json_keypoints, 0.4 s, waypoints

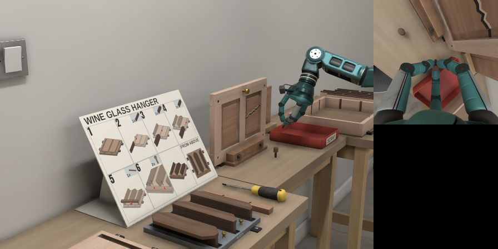R 183 401 112, 20 40 -89, 97 1 23, 9, tips 0 -12 152, 10 6 152, -12 7 152. Base. Camera -1587 498 574, 95 14 -26, 15 -99 -1
{"arm": {"points": [158.7, 352.8, 219.3, 169.3, 400.7, 108.9, 197.3, 400.9, 115.4], "thumb": [0.0, -12.3, 152.1], "index": [9.8, 5.7, 151.9], "middle": [-12.4, 7.1, 152.4]}, "base": [0.0, 0.0, 0.000]}

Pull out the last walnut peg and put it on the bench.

{"arm": {"points": [168.5, 381.2, 193.4, 160.5, 397.3, 73.5, 194.7, 398.9, 76.4], "thumb": [0.0, 9.8, 139.1], "index": [-16.3, -8.4, 132.8], "middle": [15.7, -9.9, 131.3]}}
